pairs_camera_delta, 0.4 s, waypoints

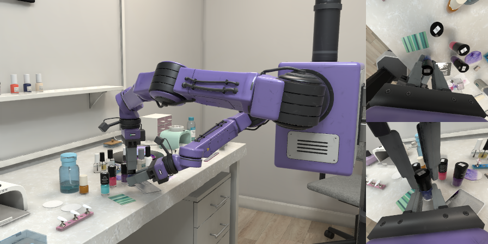R -168 189 1207, -92 37 11, 5 -16 99, 27. L -170 139 1199, 1 99 15, -29 -14 95, 27. Camera 423, 0 -99 -16

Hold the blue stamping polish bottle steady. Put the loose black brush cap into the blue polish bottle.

R: position x=+0 y=-1 z=+0 rotation rx=+0.1 ry=-0.6 rz=+0.4 grip=-5 | L: position x=+0 y=+2 z=+0 rotation rx=+0.3 ry=+56.8 rz=+9.0 grip=-5
